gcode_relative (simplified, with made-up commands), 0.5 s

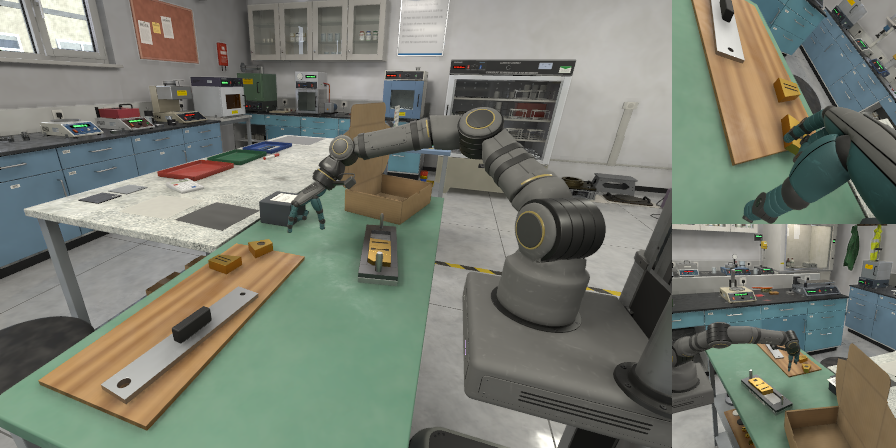R 573 -109 881, -4 5 -100, 81 58 0, 49, tips 13 -3 105, 13 81 105, 5 36 62. Base. Camera 253 618 1224, 29 -88 -39, -95 -32 2

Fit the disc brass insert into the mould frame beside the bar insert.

G91 G1 X79.1 Y30.6 Z-2.9 A-9.1 B-7.5 C11.3 S49.8
